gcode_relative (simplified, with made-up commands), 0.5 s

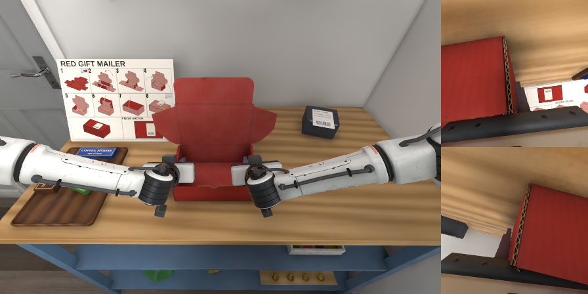R 593 -99 883, 83 -3 -56, -3 99 -11, 19. L 588 134 882, 80 1 -60, -1 100 0, 9. Base. Head 0 44. Camera 148 -1 1371, 72 0 -69, 0 -100 0

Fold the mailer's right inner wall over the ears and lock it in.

T1 G91 G1 X-2.8 Y-3.7 Z-7.9 A-1.4 B2.1 C-1.5 S33.6
T2 G91 G1 X0.0 Y0.0 Z0.0 A0.0 B0.0 C0.0 S0.0
